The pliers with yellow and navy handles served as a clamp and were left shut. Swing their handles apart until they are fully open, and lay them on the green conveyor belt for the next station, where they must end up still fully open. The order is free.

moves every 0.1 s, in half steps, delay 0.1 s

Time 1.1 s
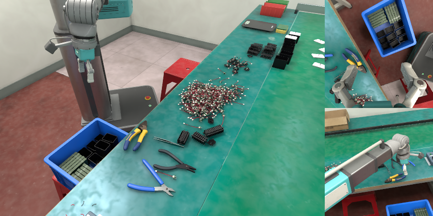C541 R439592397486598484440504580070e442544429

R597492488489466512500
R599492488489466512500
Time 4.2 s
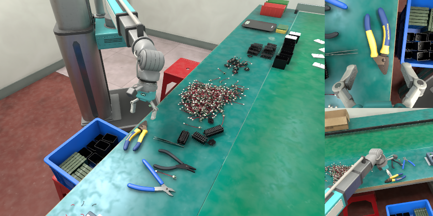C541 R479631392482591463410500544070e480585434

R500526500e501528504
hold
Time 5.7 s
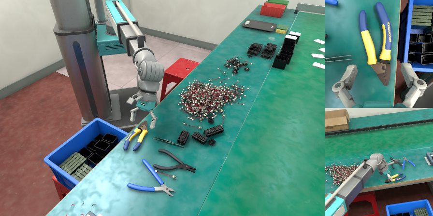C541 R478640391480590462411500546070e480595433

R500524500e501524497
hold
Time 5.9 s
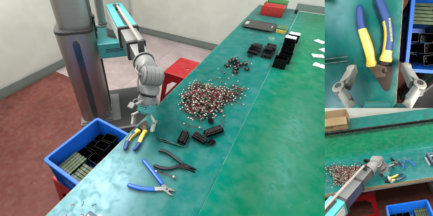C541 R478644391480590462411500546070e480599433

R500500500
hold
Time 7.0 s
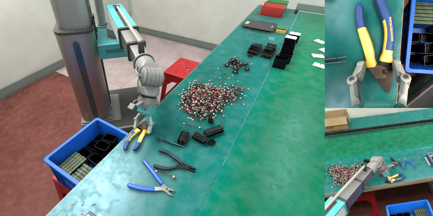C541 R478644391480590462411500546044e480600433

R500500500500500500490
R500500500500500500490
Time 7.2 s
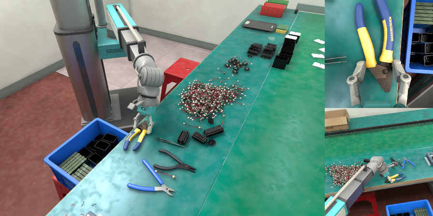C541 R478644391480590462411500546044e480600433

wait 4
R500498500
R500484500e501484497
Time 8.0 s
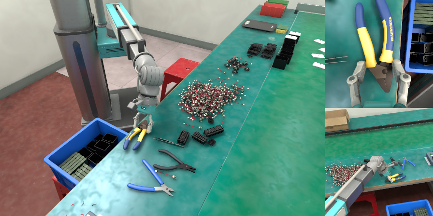C541 R478642391481590462411500546044e480599433

R500446500e503454501
R500450500e503456501
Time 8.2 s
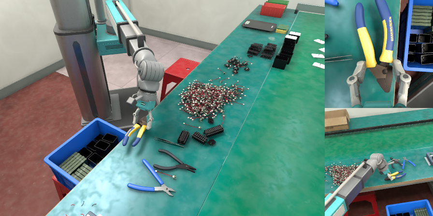C541 R478637391480590462411500546044e480594433

R500458500e499458498
R500476500e499476496
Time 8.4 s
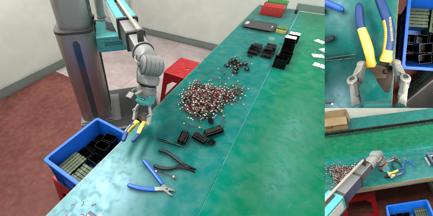C541 R478632391480590462411500546044e480589433

hold
hold
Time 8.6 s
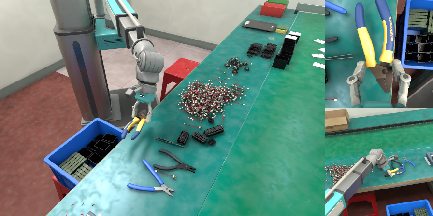C541 R478630391481590462411500546044e480586433

hold
hold
R524500490500496500500
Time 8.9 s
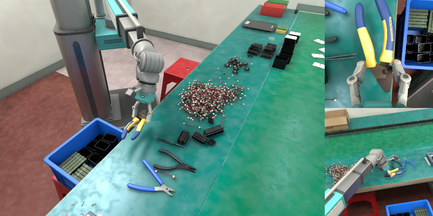C541 R478631391481590462411500546044e480586433

R552500478500492500500
R578500467501488502500
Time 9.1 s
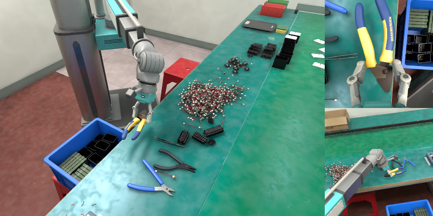C541 R479630390481591462411500545044e481586432

R592500460500486500500
R596500459500486500500
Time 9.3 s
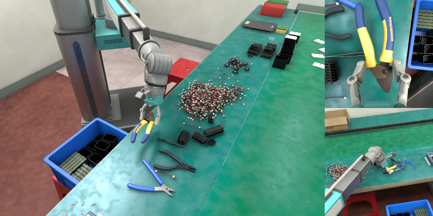C541 R487631386482591461409500541044e488586429

R596500459500486500500
R597500461500486500500
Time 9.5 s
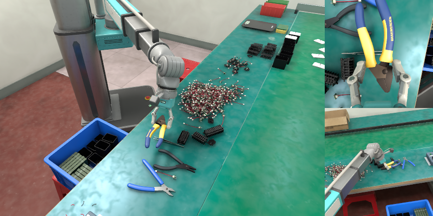C541 R498631382484591461407500536044e497586424

R597500461499486498500
R597500461499488498500
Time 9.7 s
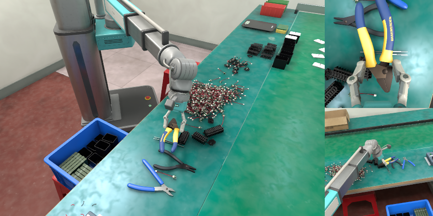C541 R508631377486591460405499531044e505586420

R595500462500488500500
R597500461500488500500
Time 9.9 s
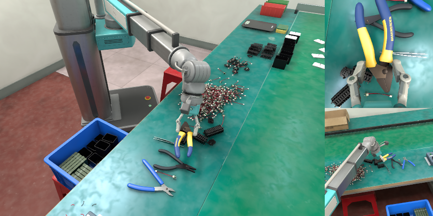C541 R519631373488591459404500527044e514586416

R595498462500488500500
R595500462500488500500
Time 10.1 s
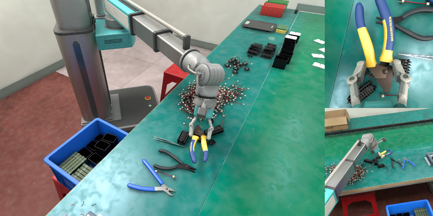C541 R529631369490591459403499523044e523586411

R595498462500488500500
R595498462499488498500
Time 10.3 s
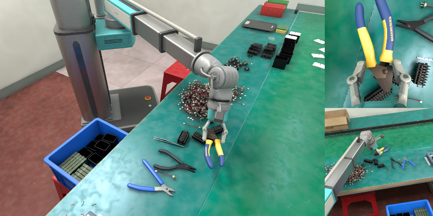C541 R539631365492591459402499518044e532586407

R595498462499490498500
R595498462500490500500
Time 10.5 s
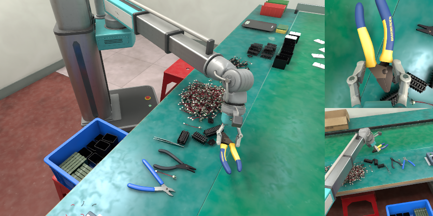C541 R550631360494591458401500514044e541586403

R591500463500490500500
R573498471500492500500
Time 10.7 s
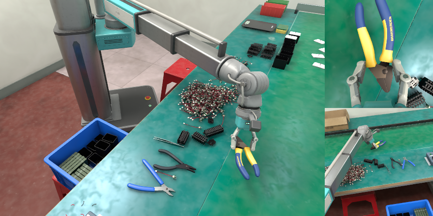C541 R560631356495591458401500510044e550586398

R552498480500494500500
R527498491
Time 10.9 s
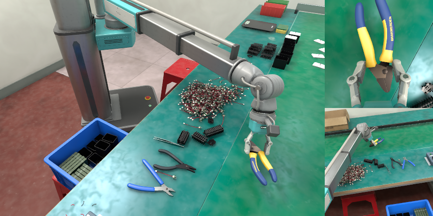C541 R569631353497591458400499507044e557586394

hold
R500498500
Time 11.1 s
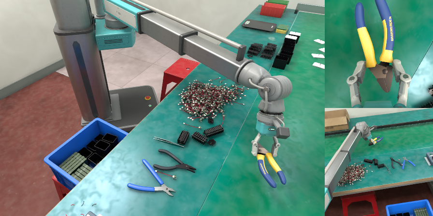C541 R572631351497591458400499506044e561586393

hold
hold
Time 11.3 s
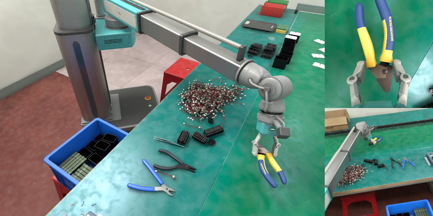C541 R572631351497591458400500506044e561586393

hold
R498504501
R498516501e499518503
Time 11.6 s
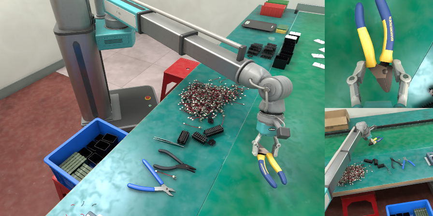C541 R572631351497591458400500506044e561586393

R500534500e498532501
R500546500e500544500
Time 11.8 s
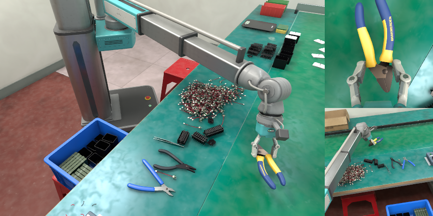C541 R572633351497591458400500506044e560588393

R500550500e499546498
R501546502e498544501
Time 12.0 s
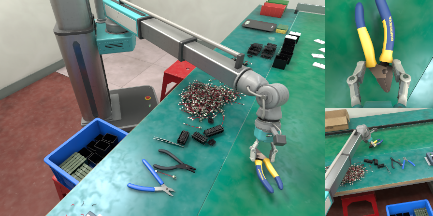C541 R572638351497591459400500506044e560593393

R501534502e499538504
R500516500e499520503
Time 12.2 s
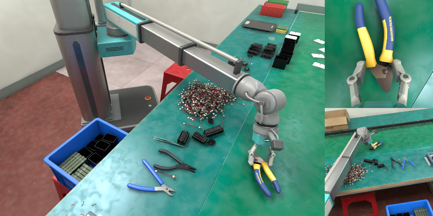C541 R572643351497591459400500506044e560598393

Re498504501
hold
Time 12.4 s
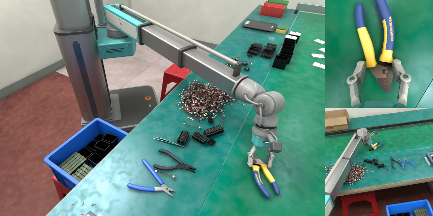C541 R572644351497591458400500506044e561600393

hold
hold
R500500500500500500513
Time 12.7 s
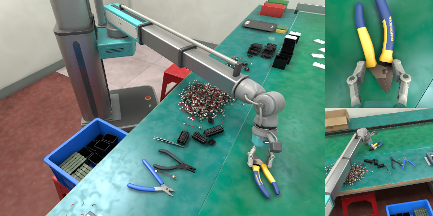C541 R572644351497591458400500506044e560600393

hold
hold
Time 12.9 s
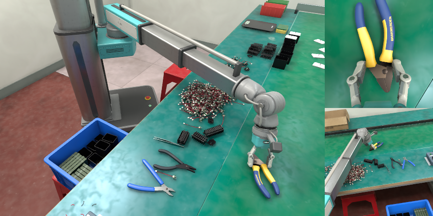C541 R572644351497591458400500506045e560600393

hold
hold
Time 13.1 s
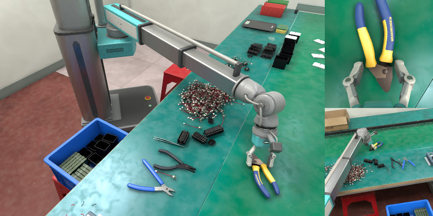C541 R572644351497591459400500506055e561600393

hold
R500498500
R500486500e499488503
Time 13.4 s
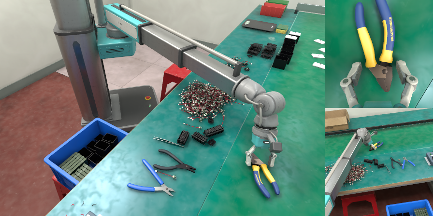C541 R572644351497591459400500506057e560600393

R500472500e499474503
R501468502e499470503
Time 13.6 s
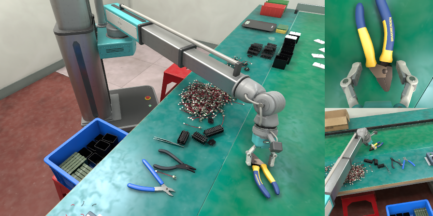C541 R572643351497591458400500506057e560599393

R501480502e499482503
R500494500
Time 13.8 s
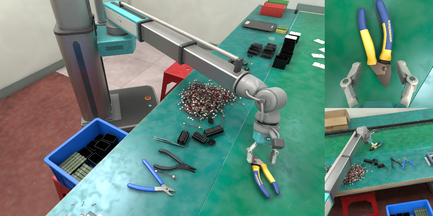C541 R572640351497591458400500506057e561595393

hold
hold
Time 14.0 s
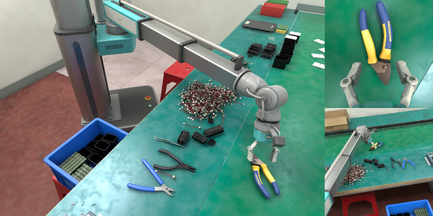C541 R572639351497591458400500506057e561595393

hold
R500500481500492500460
R499500460500486500460
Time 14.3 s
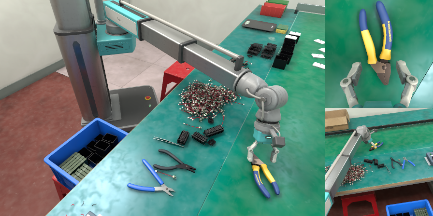C541 R572639351497591458400500506057e561595393

R500500449499486498460
R501498453497486499460
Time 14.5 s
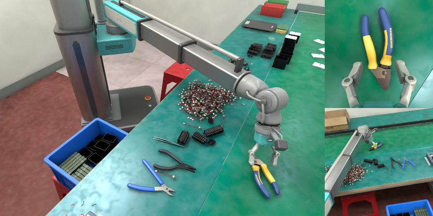C541 R572639347499591458400500501051e560595389

R502498455498484501460
R500500456498486501465
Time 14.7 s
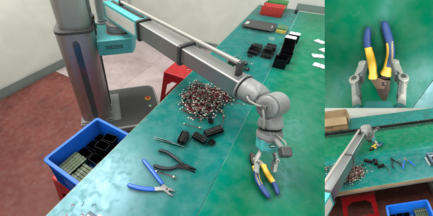C541 R572639342502591458400500496035e559595384

R499500471500492500500
hold
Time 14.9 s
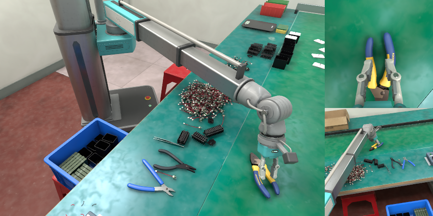C541 R572639337504590457400500490017e558595380

hold
hold
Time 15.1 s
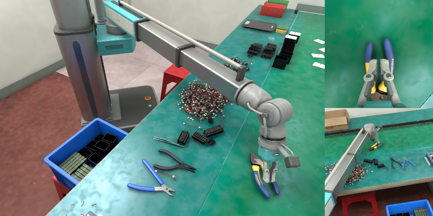C541 R572639336505591458401500489000e558595378

hold
R500508500e498510501
